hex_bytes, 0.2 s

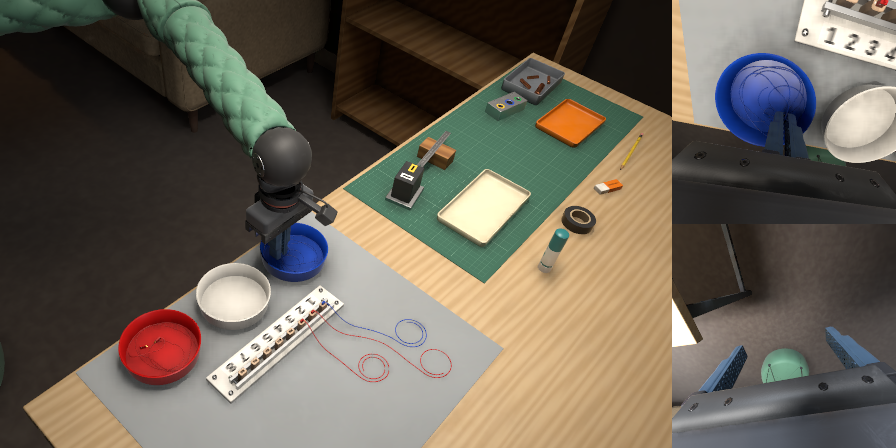R -502 668 183, 0 100 0, -60 0 -80, 110. L -29 786 696, 0 100 0, -66 0 -75, 5. Camera 819, 7 71 70, 100 -9 0

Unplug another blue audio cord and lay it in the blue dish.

8008008008008008000007FE80082F800800800FFF
